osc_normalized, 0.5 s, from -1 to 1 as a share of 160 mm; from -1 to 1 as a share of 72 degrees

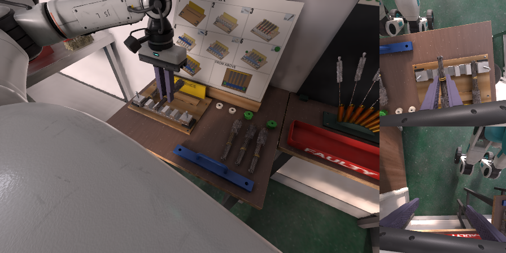R 330 -345 224, 0 0 -100, 0 100 0, 128. L 406 359 97, -4 -2 -100, -16 99 -1, 18. Base. Head 38 52. Camera 130 47 453, 49 38 -78, 62 -79 0

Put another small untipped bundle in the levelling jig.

[0.000, 0.000, 0.000, 0.000, 0.000, 0.000, -1.00, 0.092, 0.407, -0.101, -0.003, 0.010, 0.001, 1.00, 0.000, 0.000, 0.000, 0.000, 0.000]
